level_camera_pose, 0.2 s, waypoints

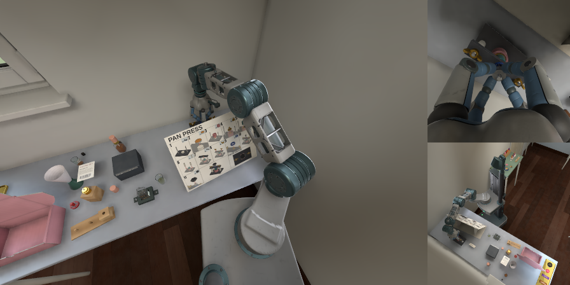R -65 625 618, 0 100 0, -97 0 -23, 21, tips 0 -20 157, 21 0 157, 0 21 157, -19 0 157. Base. Head -6 54. Camera 1555, 0 81 58, 100 0 0
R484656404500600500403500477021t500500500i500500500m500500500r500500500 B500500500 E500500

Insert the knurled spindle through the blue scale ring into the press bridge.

R483656405500600500402500522007t500510495i482501490m500481490r517501492
